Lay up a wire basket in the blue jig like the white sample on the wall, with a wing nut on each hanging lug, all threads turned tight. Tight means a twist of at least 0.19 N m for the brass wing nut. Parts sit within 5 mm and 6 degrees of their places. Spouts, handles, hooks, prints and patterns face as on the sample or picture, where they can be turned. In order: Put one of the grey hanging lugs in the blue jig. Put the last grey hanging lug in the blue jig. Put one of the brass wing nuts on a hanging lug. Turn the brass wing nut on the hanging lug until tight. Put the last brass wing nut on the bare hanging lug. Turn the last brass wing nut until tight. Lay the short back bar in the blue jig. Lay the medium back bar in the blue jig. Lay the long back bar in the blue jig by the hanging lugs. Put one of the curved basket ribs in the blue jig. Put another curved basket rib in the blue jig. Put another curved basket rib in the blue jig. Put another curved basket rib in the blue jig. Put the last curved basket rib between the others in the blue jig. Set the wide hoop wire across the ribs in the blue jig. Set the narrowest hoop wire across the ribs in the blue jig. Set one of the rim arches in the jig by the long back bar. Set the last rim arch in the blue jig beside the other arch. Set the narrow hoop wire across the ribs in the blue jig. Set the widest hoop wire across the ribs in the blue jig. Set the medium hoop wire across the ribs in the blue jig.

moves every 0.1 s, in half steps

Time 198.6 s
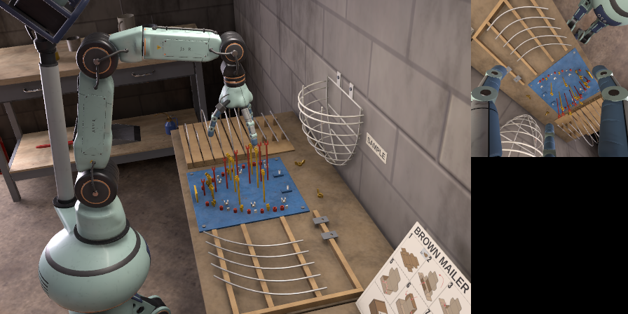C533 R486672552500600499447500585142t500418647i571541647m429541647e400603539

Rt500501500i499499500m501499500
Rt500503499i494497501m506497501
Rt500504499i478487506m522487506
Rt500505499i477487505m523487505
Rt500507500i477487503m523487503
Rt500508500i477487500m523487500
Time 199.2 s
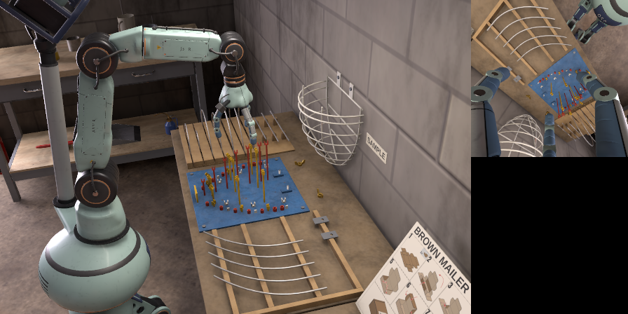C533 R486672552500600499447500585107t500425646i547527652m453527652e400603539

Rt500506501i477487498m523487498
Ri479488497m521488497
Ri482489497m518489497
Ri484490496m516490496
Ri488493497m512493497
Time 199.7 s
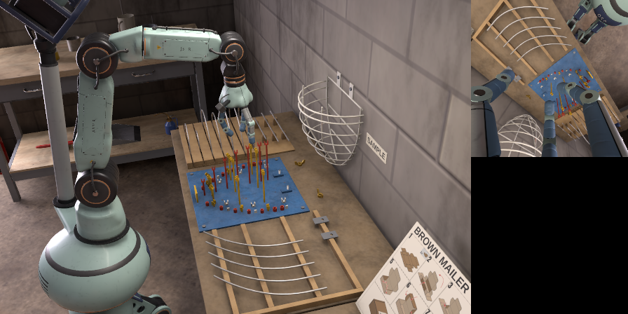C533 R486672552500600499447500585060t500431647i520511649m480511649e400603539

hold
hold
hold
B502502495
B507507483
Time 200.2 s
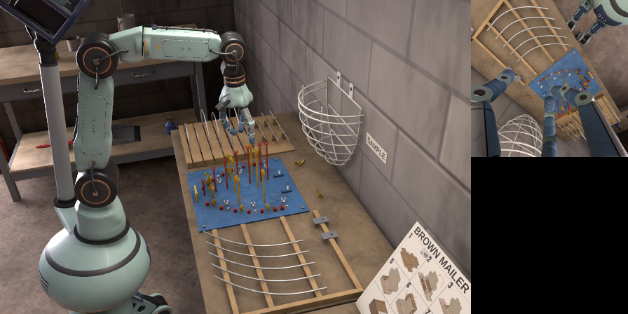C533 R486672552500600499447500585046t500431647i510506647m490506647e401603539

B514513466
B521519451
B525523439
B527525434
B528525434
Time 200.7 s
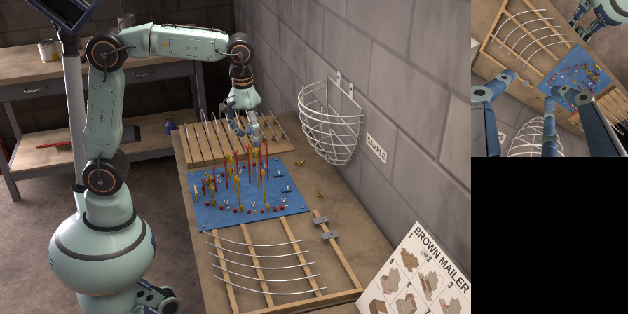C533 R492672548500600500464500593046t500431647i510506647m490506647e406603551

B526523439
B521519449
B516515460
B510508476
hold
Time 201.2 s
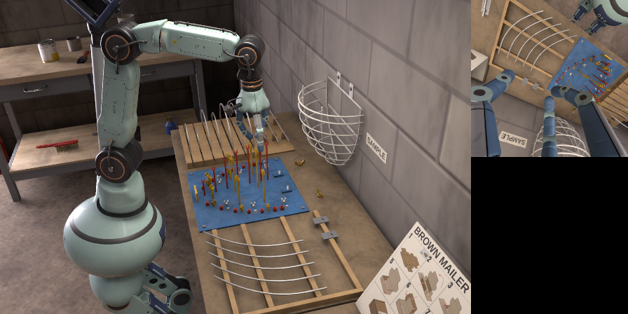C533 R497672543500600499480500598046t500431647i510506647m490506647e413603561

hold
hold
hold
hold
hold
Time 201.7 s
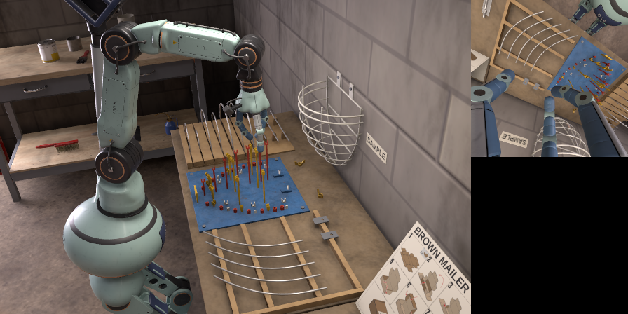C533 R497672542500600499481500598046t500431647i510506647m490506647e413603561

hold
hold
hold
R506484501500504500500
R515474504500510500500
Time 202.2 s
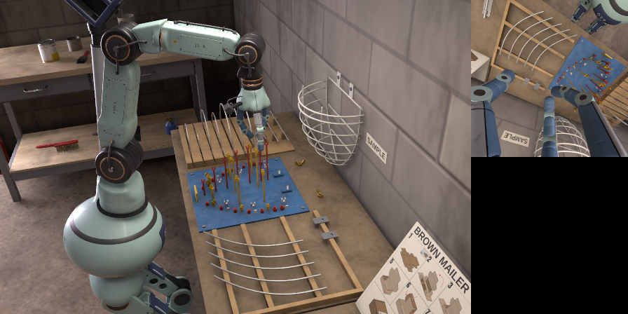C533 R498670543500600499483501599046t500431647i510506647m490506647e413603561

R534502510500526500500
R553544516500542500500
R566570519500548500500
R568580520500550500500
R567586518500552500500
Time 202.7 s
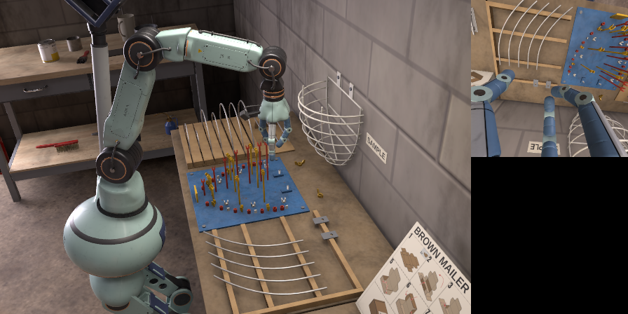C533 R513684547499600499523501597046t500431647i510506647m490506647e427608559

R565584518502550499500
R563588519500550497500
R563590519499550498500
R562588517500548500500
R562590517502546499500
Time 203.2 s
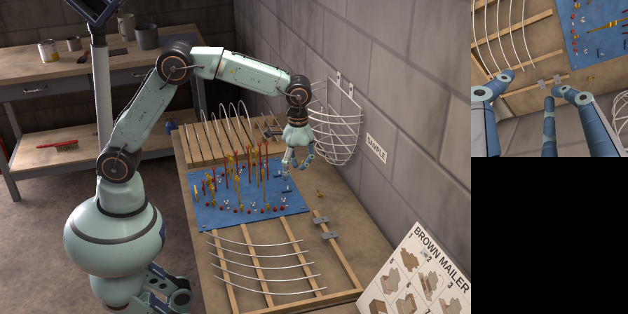C533 R531708552499600500565501576046t500431647i510506647m490506647e447619559

R562592517500546497500
R559592517500546497500
R558592515499546498500
R558592515499544498500
R556594516500542497500
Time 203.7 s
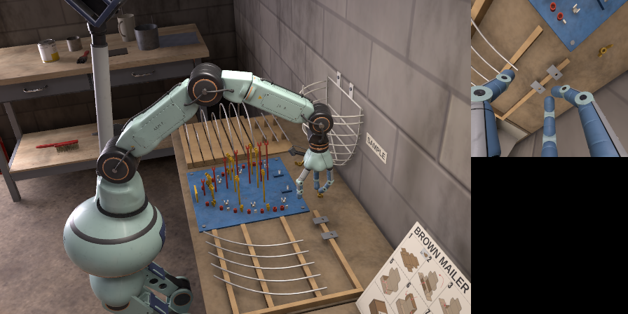C533 R547734556499600499591501543046t500431647i510506647m490506647e466637560

R553596516502540499500
R544588513502534499500
R534578510500526497500
R521562505500516497500
R508546501
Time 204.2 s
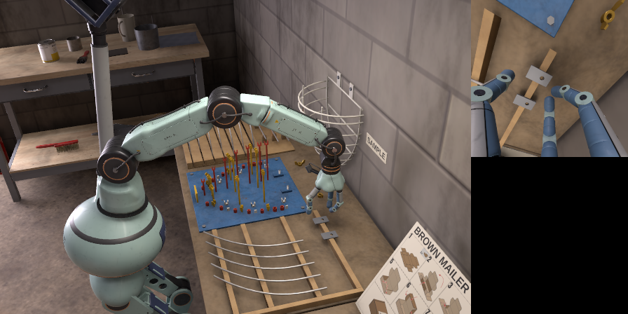C533 R556755559499600500598501519046t500431647i510506647m490506647e477656560

R502524499
hold
hold
hold
hold
R501518502498500501500t500497500
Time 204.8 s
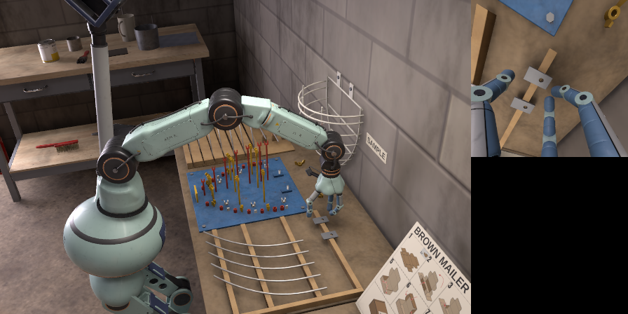C533 R557757559500600500598500519046t500431647i510506647m490506647e478658560

R501536502
R501542502t500497500
R500532500499500498500
R498520501
hold
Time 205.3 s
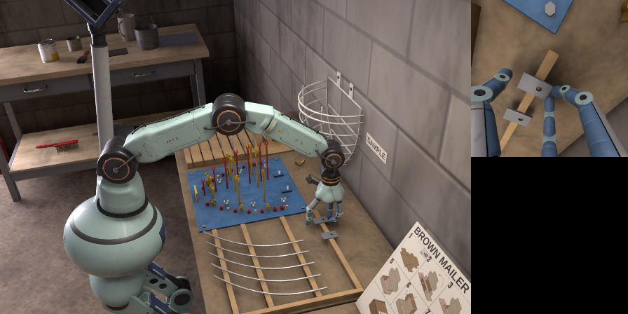C533 R557765559500600499598500519048t500427647i510506647m490506647e480662561

hold
hold
Rt500511502
hold
Rt500511502
Rt500511501
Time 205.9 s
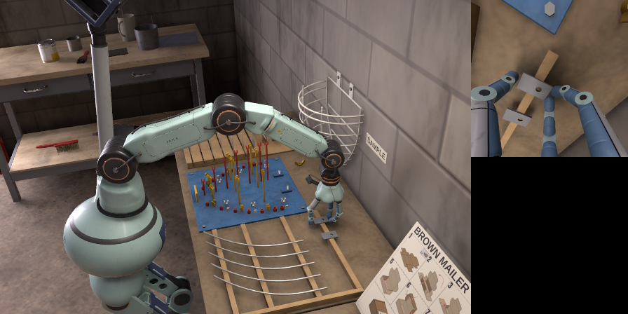C533 R557765559500600499598500519041t500438649i510506647m490506647e480662561

Rt500511501
Rt500511500
Rt500512500
Rt500512500i500497500m500497500
Rt500512499i500495499m500495499
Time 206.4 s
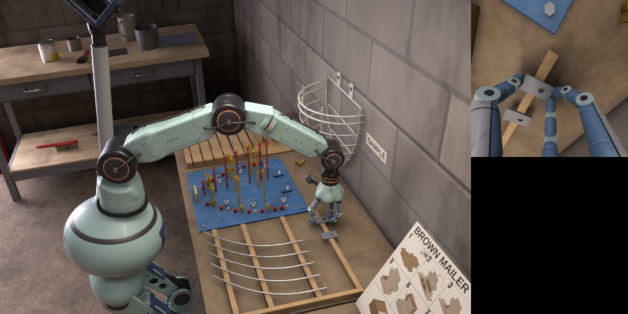C533 R557765559500600499598500519038t500447649i510509647m490509647e480662561

Rt500512499i499493498m501493498
Rt500513499i498493497m503492497
Ri497492497
R500498500
R498480504
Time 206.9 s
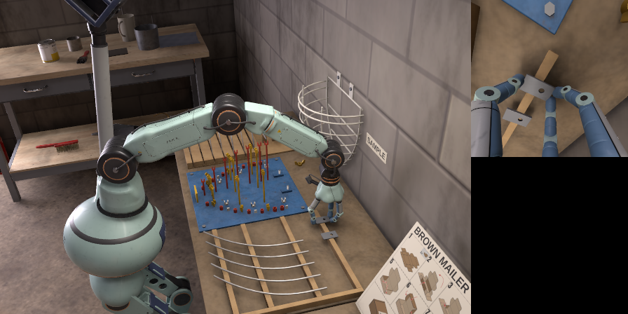C533 R557765559500600499598500519037t500447649i510508647m490508647e480662561

R494460512
R479450540
R464448570
R451454592
R446460603
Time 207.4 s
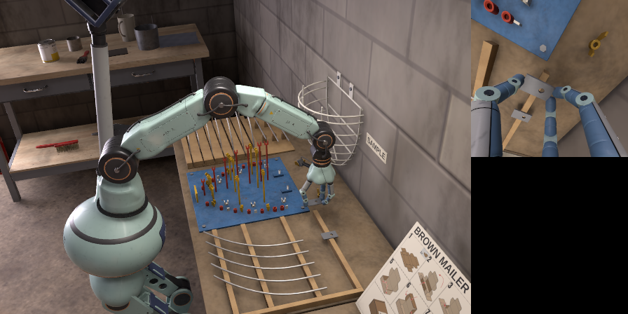C533 R550753572501600499598500519036t500447649i510508647m490508647e473649568

R442466611
R441472609
R443480605
R446490603501500502500
R458514582
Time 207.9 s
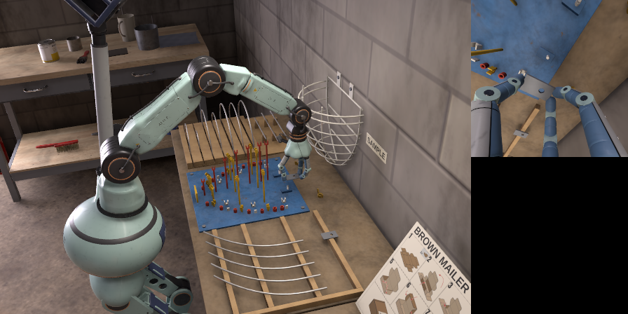C533 R534747602500600499598500519036t500447649i510508647m490508647e464638581

R475532550
R486538525
R496530505
R500518500
hold
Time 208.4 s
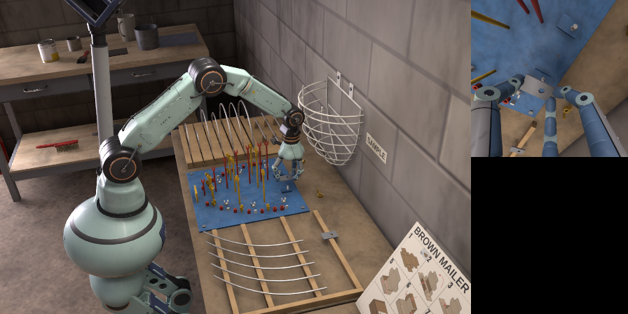C533 R531754609500600499598500519036t500447649i510508647m490508647e465641585

hold
hold
hold
R499520498500500497500
R499538496501498494500
R499538496
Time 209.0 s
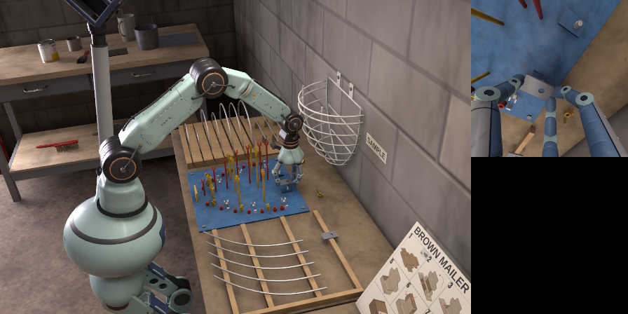C533 R531759609502600500598498520036t500447649i510508647m490508647e466643585

R499528498
R500524500
R500516500
R500508500
hold
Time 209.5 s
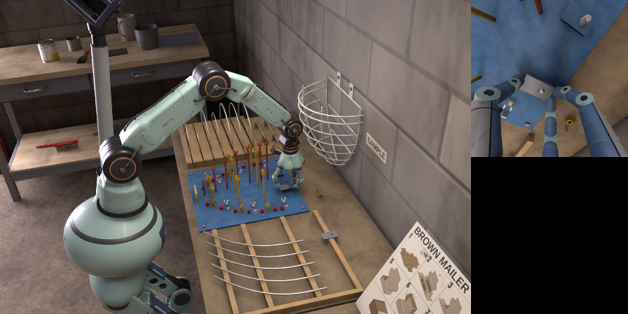C533 R531764608502600500598498520036t500447649i510508647m490508647e467645586

hold
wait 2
R500506500
R502512499
R502510499
hold
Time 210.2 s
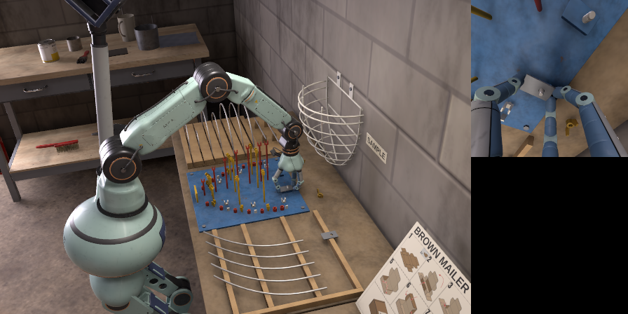C533 R531766608502600500598498520036t500447649i510508647m490508647e468646586

hold
Rt500490499i500497500m500497500
hold
Rt500490499
Rt500490498
Rt500491498
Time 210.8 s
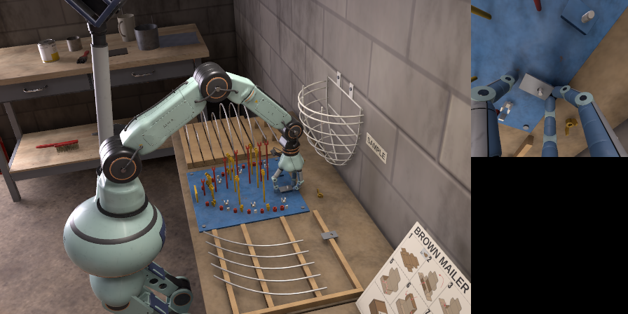C533 R531766608502600500598498520044t500435648i510507647m490507647e468646586

hold
Rt500497500
R498500501
hold
hold
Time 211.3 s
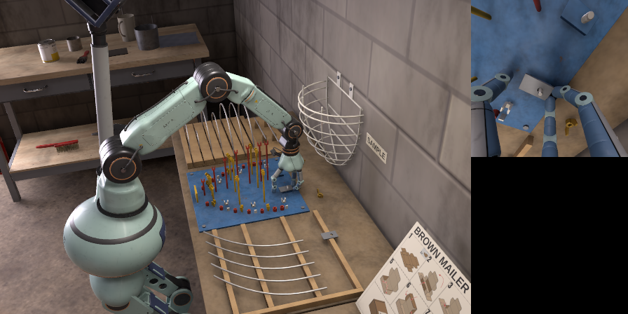C533 R531766609502600500598498520048t500429647i510507647m490507647e468646586

hold
R503484500
R506462501
R504442502t500497500
R503430498
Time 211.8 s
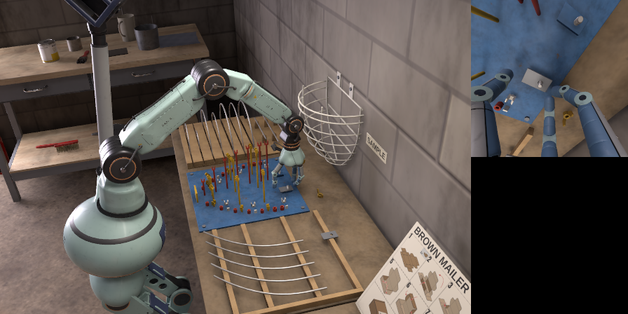C533 R532760609502600500598498520047t500429647i510506647m490506647e466643585

R509426481t500497500
R517432458t500500499
R530452429t500501500
R541474406
R547492397500500503500
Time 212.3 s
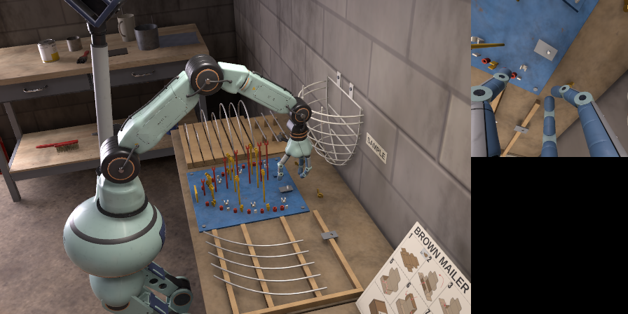C533 R538743594502600500598498520048t500426647i510506647m490506647e464637577

R545500396
R545504396
R546506393
R545510396498502501500
R545514396
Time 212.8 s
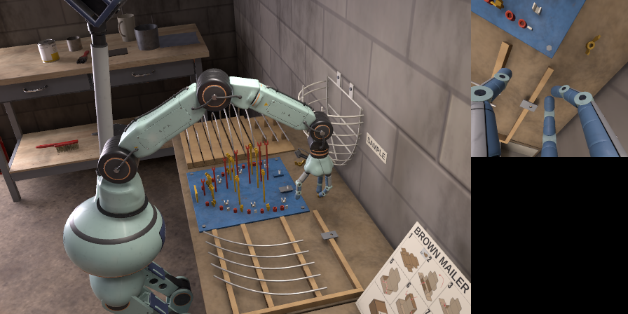C533 R550744565500600500598500520048t500427647i510506647m490506647e471645564

R543520400
R543524400500500500500
R535530415
R528538436
R516538464
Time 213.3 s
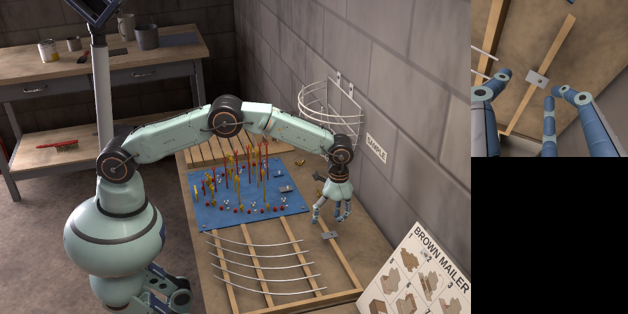C533 R560752541499600500598501519048t500427647i510506647m490506647e479661552

R507536485
R502520499
hold
hold
hold
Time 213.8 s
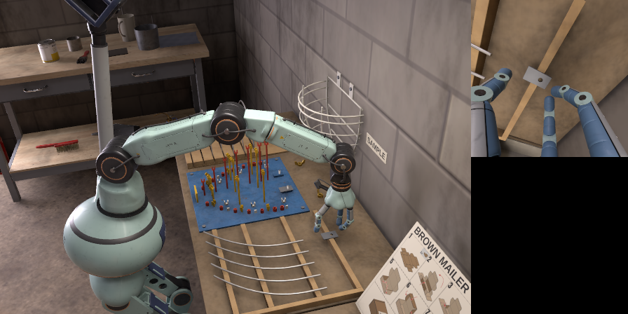C533 R561756539500600500598500519048t500427647i510506647m490506647e480665551

hold
R500520500498500501500
R500540500
R500544500
R500534500
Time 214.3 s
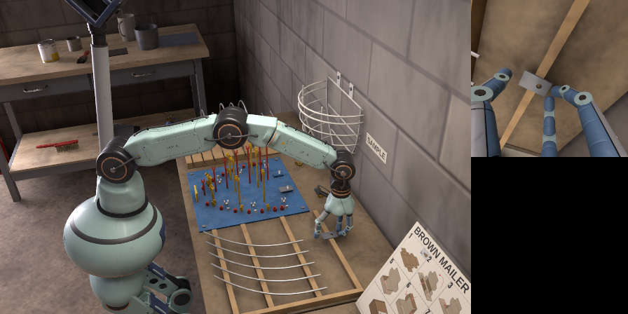C533 R561763539499600499598501519048t500427647i510506647m490506647e481668551

R498518501
hold
hold
hold
Rt500507501
Rt500511502
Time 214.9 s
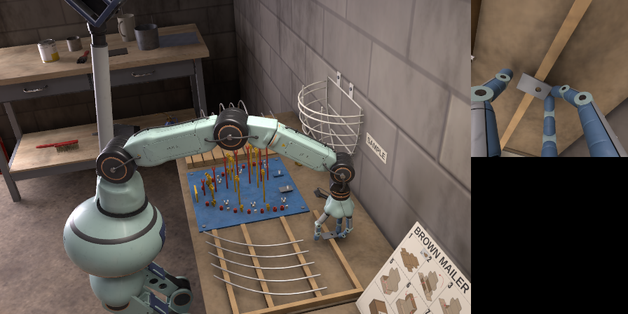C533 R561765539499600499598501519046t500430648i510506647m490506647e482669551

Rt500511502
Rt500511501
Rt500511501
Rt500511501
Rt500512500m500499500
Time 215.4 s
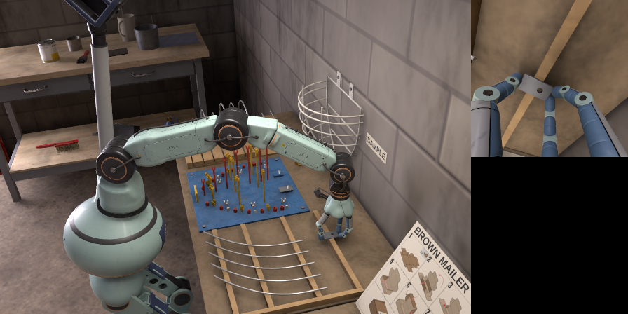C533 R561765539499600499598501519037t500444650i510507647m490507647e482669551

Rt500512500i500498500
Rt500512500
Rt500512499
Rt500512499
Rt500513499i500496499
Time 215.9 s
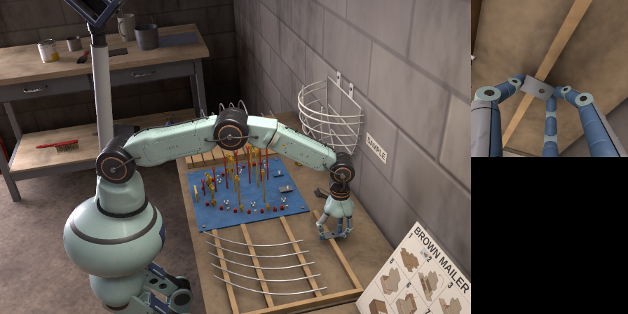C533 R561765539499600499598501519037t500448649i510510648m490510648e482669551

R500498500
R500482500
R498462504
R487440517
R474428536
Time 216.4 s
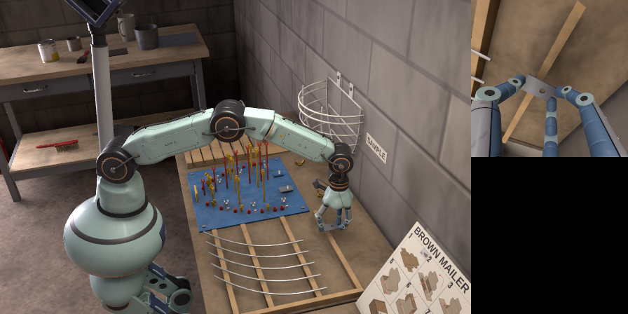C533 R559755542500600499598501519038t500449649i511510648m490510648e480663552

R462428560
R453432578
R450440588t500507499
R451448592t500508499i500496499m501495499
R450452595t500510499
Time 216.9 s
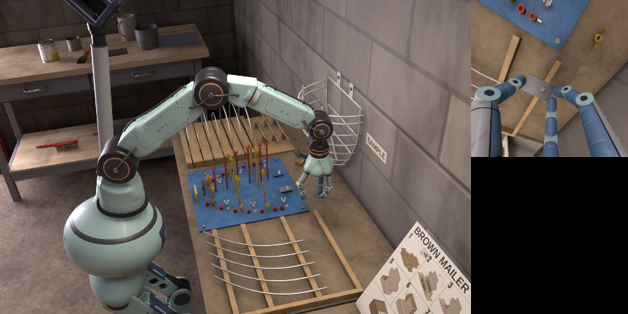C533 R546739565500600499598500519038t500449649i511510648m489511649e469641563

R450454598t500512499i500497500m501496499
R451458600t500512499
R453460603t500512499
R453462603
R455464602
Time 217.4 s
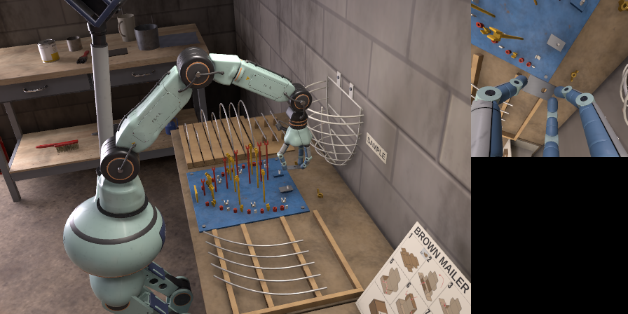C533 R533728592500600499598500519038t500452649i511511649m489513649e458629574

R456466603
R457468605
R458470609
R461474607
R466478611
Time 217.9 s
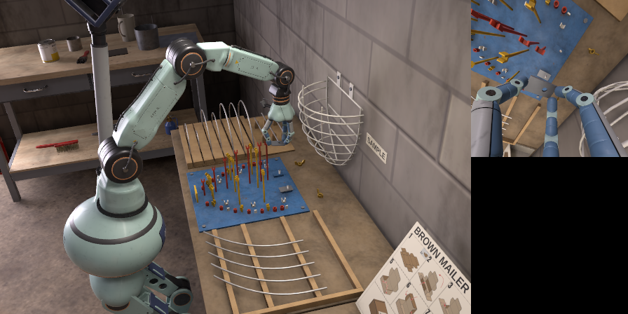C533 R522720622500600499598500519037t500453649i512512649m489512649e451626585

R471486610
R485514599
R500546579
R519578533
R528598494
